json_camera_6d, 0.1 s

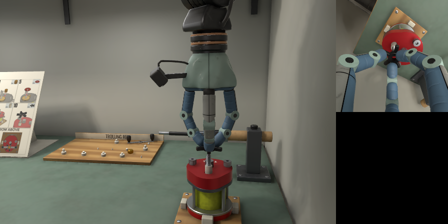R 72 49 486, 3 98 20, 15 -20 97, 17, tips 0 -18 146, 14 8 145, -13 8 146. Base. Camera 309, -3 -98 -20
{"arm": {"position": [0.072, 0.049, 0.486], "rotation": [-0.989, 0.003, 0.150, 0.147, -0.202, 0.968], "gripper": 0.017, "thumb": [0.000, -0.018, 0.146], "index": [0.014, 0.008, 0.145], "middle": [-0.013, 0.008, 0.146]}, "base": [0.000, 0.000, 0.000]}

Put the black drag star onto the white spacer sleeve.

{"arm": {"position": [0.071, 0.050, 0.486], "rotation": [-0.989, 0.003, 0.150, 0.147, -0.201, 0.968], "gripper": 0.002, "thumb": [0.000, -0.013, 0.144], "index": [0.009, 0.005, 0.142], "middle": [-0.007, 0.004, 0.143]}, "base": [0.000, 0.000, 0.000]}
